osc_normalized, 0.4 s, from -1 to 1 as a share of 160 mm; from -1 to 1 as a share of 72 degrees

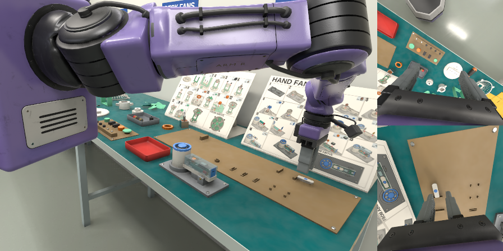R 485 -560 53, -1 1 -100, -94 34 1, 28. L 510 279 329, 0 0 -100, 0 100 0, 94. Base. Camera -196 -498 342, 87 38 -31, 42 -90 6

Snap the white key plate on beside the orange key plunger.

[0.019, -0.038, -0.029, 0.002, 0.001, 0.008, 0.40, 0.000, 0.000, 0.000, 0.000, 0.000, 0.000, -1.00, 0.000, 0.000, 0.000]
